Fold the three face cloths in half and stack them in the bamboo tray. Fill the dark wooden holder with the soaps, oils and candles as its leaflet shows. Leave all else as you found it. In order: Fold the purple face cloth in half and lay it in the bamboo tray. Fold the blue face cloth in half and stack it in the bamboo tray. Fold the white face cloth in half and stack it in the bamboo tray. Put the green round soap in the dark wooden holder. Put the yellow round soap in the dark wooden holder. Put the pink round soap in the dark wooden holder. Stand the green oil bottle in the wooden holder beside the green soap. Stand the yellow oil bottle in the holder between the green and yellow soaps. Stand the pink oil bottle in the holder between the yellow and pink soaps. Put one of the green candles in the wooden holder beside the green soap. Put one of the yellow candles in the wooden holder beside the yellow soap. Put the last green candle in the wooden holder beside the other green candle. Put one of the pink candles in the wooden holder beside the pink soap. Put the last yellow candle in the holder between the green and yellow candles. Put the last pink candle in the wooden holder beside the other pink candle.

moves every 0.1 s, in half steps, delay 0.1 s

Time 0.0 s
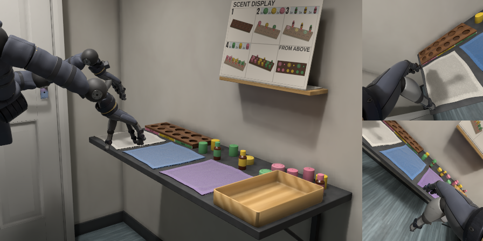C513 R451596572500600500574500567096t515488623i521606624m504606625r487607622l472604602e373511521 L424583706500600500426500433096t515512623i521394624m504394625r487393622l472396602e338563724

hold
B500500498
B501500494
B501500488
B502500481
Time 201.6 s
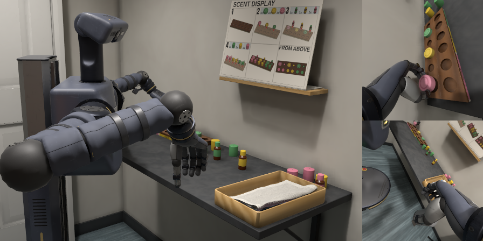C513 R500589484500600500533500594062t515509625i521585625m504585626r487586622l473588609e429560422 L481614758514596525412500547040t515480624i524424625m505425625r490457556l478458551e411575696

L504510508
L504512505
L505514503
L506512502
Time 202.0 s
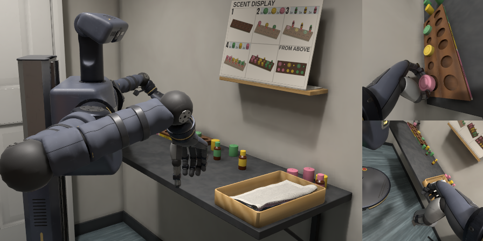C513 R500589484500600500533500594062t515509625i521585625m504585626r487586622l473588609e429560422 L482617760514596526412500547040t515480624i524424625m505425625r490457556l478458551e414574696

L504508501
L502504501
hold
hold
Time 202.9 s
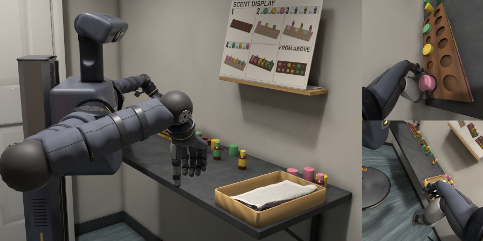C513 R500589484500600500533500594062t515509625i521585625m504585626r487586622l473588609e429560422 L483618760513596524412500547040t515480624i524424625m505425625r490457556l478458551e416573697

L503498499493500503500
L502500501493500503500
L502500501496500502500
L501500498497500501500
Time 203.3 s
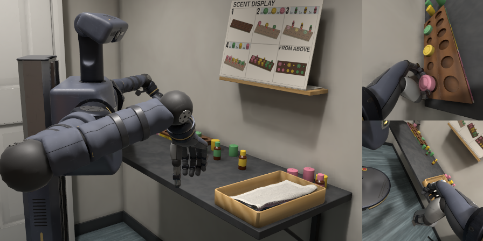C513 R500589484500600500533500594062t515509625i521585625m504585626r487586622l473588609e429560422 L483618760511597520412501547040t515480624i524424625m505425625r490457556l478458551e420571698

hold
hold
hold
L500502500
L499504502
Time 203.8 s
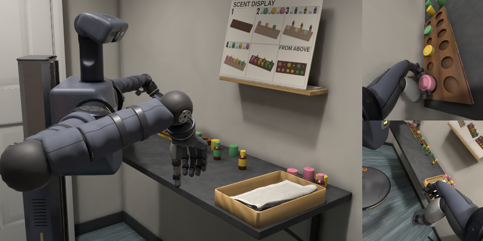C513 R500589484500600500533500594062t515509625i521585625m504585626r487586622l473588609e429560422 L483619760512598519412501547040t515480624i524424625m505425625r490457556l478458551e420571698

L499504502
L500506500
hold
L500504500
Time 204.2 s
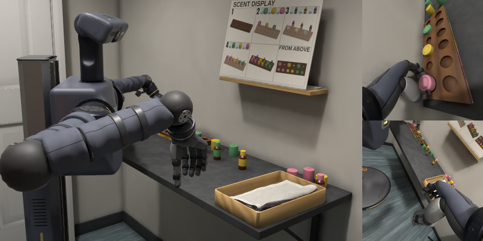C513 R500589484500600500533500594062t515509625i521585625m504585626r487586622l473588609e429560422 L483620760511598519412501547040t515480624i524424625m505425625r490457556l478458551e420571698

hold
L500502500
L500504500
hold
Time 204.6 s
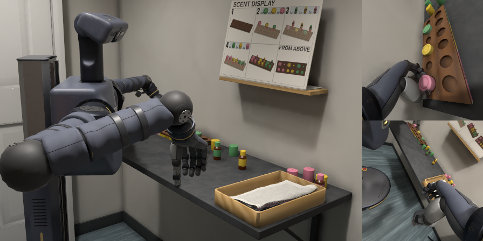C513 R500589484500600500533500594062t515509625i521585625m504585626r487586622l473588609e429560422 L483620760512598519412501547040t515480624i524424625m505426624r490457556l478458551e420571698

L498504499i499506499m501507498
L500506500499500502500
hold
L500504500
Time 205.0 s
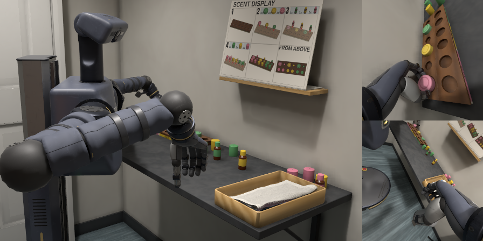C513 R500589483500600500533500594062t515509625i521585625m504585626r487586622l473588609e429560422 L483621760511598518412501547040t515480624i524424625m506426624r490457556l478458551e420571698

hold
L499504502
hold
hold
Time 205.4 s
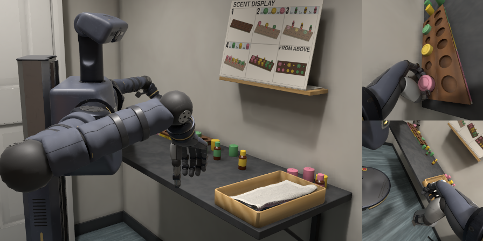C513 R500589483500600500533500594062t515509625i521585625m504585626r487586622l473588609e429560422 L483621760511598518412501547040t515480624i524424625m506426624r490457556l478458551e420571698

hold
L498502499
L497500498
hold
L498498499
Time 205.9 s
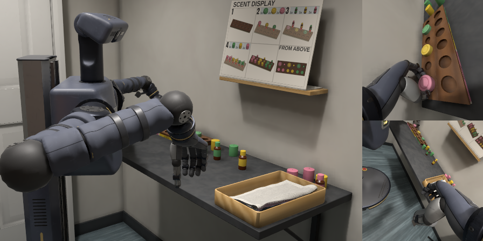C513 R500589484500600500533500594062t515509625i521585625m504585626r487586622l473588609e429560422 L483621760511598518412501547041t515480624i524424625m506425624r490457556l478458551e419572698

L498496499
hold
L498500499
hold
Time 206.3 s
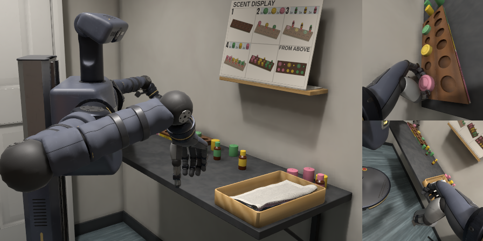C513 R500589484500600500533500594062t515509625i521585625m504585626r487586622l473588609e429560422 L482621759511598518412501547041t515480624i524424625m506425624r490457556l478458551e419572698

L500502500
hold
L501502498
hold
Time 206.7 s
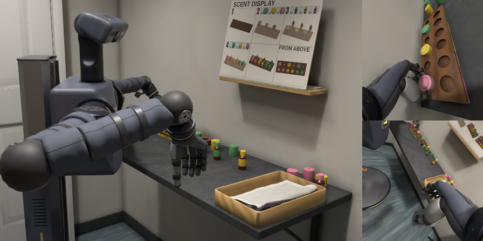C513 R500589484500600500533500594062t515509625i521585625m504585626r487586622l473588609e429560422 L482621759511598518412501547041t515480624i524424625m506425624r490457556l478458551e419572698

hold
L500500500t502485497m500507499
hold
hold
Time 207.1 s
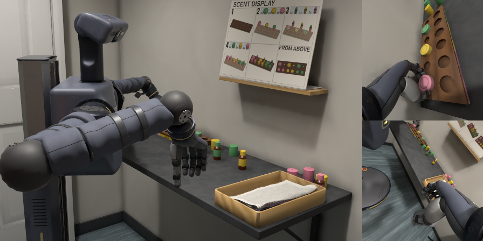C513 R500589484500600500533500594062t515509625i521585625m504585626r487586622l473588609e429560422 L482622759511598518412501547041t515480624i524424625m506425625r490457556l478458551e419572698

Lt501489499i499505500m500506499
Lt500496500i500502500m500502500
Lt500501500i500499500m500499500
Lt500502500i500498500m500498500
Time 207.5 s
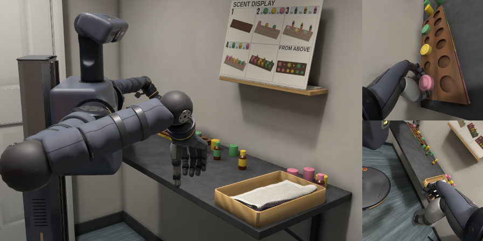C513 R500589484500600500533500594062t515509625i521585625m504585626r487586622l473588609e429560422 L482622759511598518412501547042t515481625i524424625m506425625r490457556l478458551e419572698

Lt500502500i500498500m500498500
Li500498500
Li500500499
Lt500502500i500501500r500501501l500501501
Lt500504500i500499500m500498500r500501502l500500503
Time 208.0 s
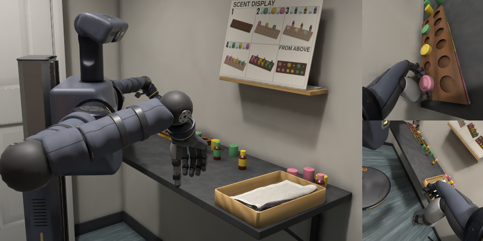C513 R500589484500600500533500594062t515509625i521585625m504585626r487586622l473588609e429560422 L482622759511598518412501547046t515483625i524422625m506422625r490457556l478458551e419572698

Lr500502506l500501504
Lm500498500r500501504l501502506
hold
Lt500502500i500498500m500498500r500502503l501501502
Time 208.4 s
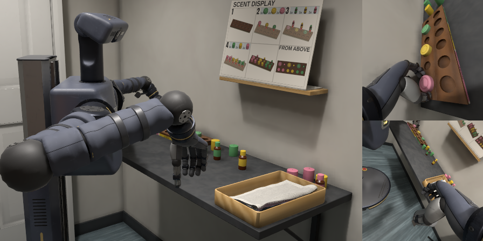C513 R500589484500600500533500594062t515509625i521585625m504585626r487586622l473588609e429560422 L482622759511598518412501547051t515486625i524420625m506420625r490459561l478460557e419572698

Lr500502503l500500502
Lr500501503
hold
Lr500499501
Lr500499501l501501501
L500498500m500499500r500499501
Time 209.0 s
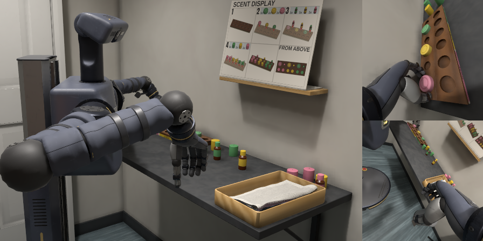C513 R500589484500600500533500594062t515509625i521585625m504585626r487586622l473588609e429560422 L482622759511598518412501547054t515488625i524419625m506419625r490460565l478461559e419572698

L500494500r500499501
L500490500t500501500i500499500r500500501
L498484499
L498482499m500499500
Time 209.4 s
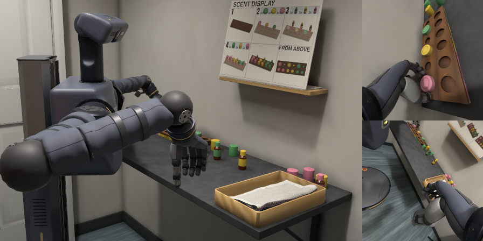C513 R500589484500600500533500594062t515509625i521585625m504585626r487586622l473588609e429560422 L482619759511598518412501547056t515488625i524418625m507418625r490460566l479461560e419572698

L498482499
L497480498t500502500i500498500m500498500
L493480496
L488480489t500502500i500497500m500498500
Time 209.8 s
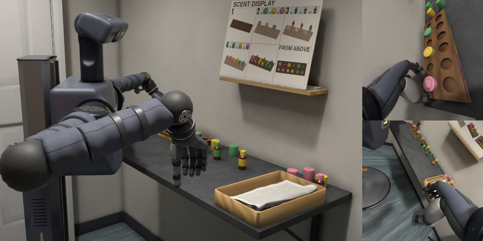C513 R500589484500600500533500594062t515509625i521585625m504585626r487586622l473588609e429560422 L481615759511598518412501547058t515490625i524417625m507416625r490460566l479461560e417572697

L483480486e477520492
L478480485t500502500i500498500m500498500e475520490
L480482487
L483488489
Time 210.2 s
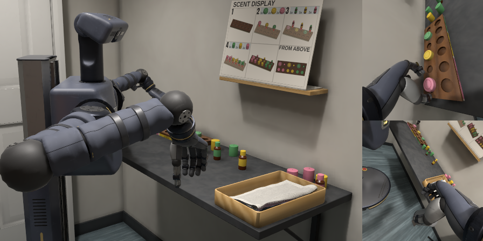C513 R500589484500600500533500594062t515509625i521585625m504585626r487586622l473588609e429560422 L477611756511598519412501547062t515491625i524414625m507414625r490460566l479461560e412575696

L492494494
hold
hold
hold
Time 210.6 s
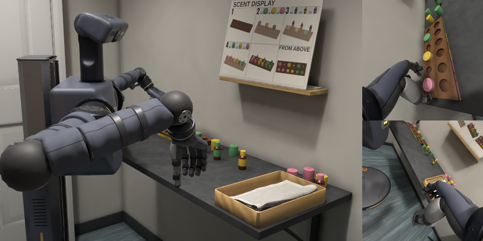C513 R500589484500600500533500594062t515509625i521585625m504585626r487586622l473588609e429560422 L476610755511598518412501547063t515492625i524414625m507414625r490460566l479461560e411575696

hold
L501500498
hold
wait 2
L506498487i500501500m500501500
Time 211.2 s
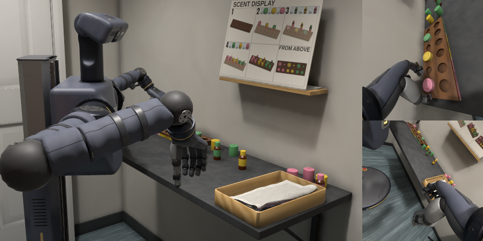C513 R500589484500600500533500594062t515509625i521585625m504585626r487586622l473588609e429560422 L476610755511598518412501547063t515492625i524414625m507414625r490460566l479461560e411575696

L511496473500498500500m499500500
L513494463t500496500i499503500m500502500r500500499l500500499
L516492458501498498500t500498500i500502500r500499500
L517492454501498498500t500497500i500502500m500502500
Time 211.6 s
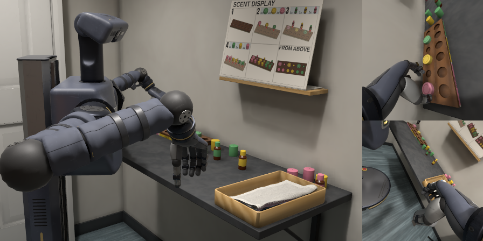C513 R500589484500600500533500594062t515509625i521585625m504585626r487586622l473588609e429560422 L478610750511598519411501547062t515492625i524415625m506415625r490460566l479461560e408577694

L519490450500498500500t500499500m500502500r500500501
L521490444500496500500t500496500i500503500m500502500r500501500
L522490440t500499500i500501500
L524488436501498498500t500496500i500503500m500502500r500500499e481512489
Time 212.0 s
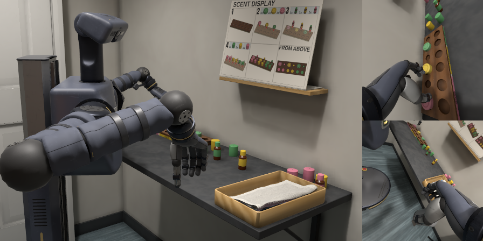C513 R500589484500600500533500594062t515509625i521585625m504585626r487586622l473588609e429560422 L483607737510597520410501544055t515488625i524418625m506417625r490460566l479461559e400580691

L527488436503496499500t500500499i500501500m500501500r500499500e487514491
L528490434m500501500
L529492433500498500500t500500499i500501500
L529492433500496500500t500500501m500501500
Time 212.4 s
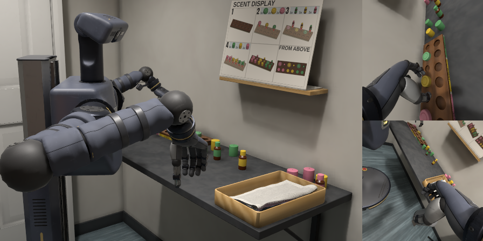C513 R500589484500600500533500594062t515509625i521585625m504585626r487586622l473588609e429560422 L488605725510597522409500542053t515487624i524420625m506419625r490460566l479461559e398582690

L529492433t500499501
L529492433498496499500t500495500i500502500m500502500e502500501
L530494434498496499500t500498500m500502500e503500502
L531496436500496500500t500496500i500503500m500503500e507498504
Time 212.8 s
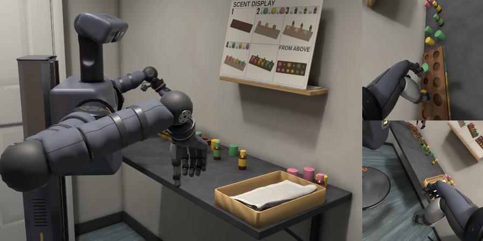C513 R500589484500600500533500594062t515509625i521585625m504585626r487586622l473588609e429560422 L494603708509597522408500539049t515484624i524421625m506420625r490459566l479461559e397581690

L533498440t500501500i499500500m500501500
L534498439500498500500i500499500
L535500437500496500500i500499500
L538500437
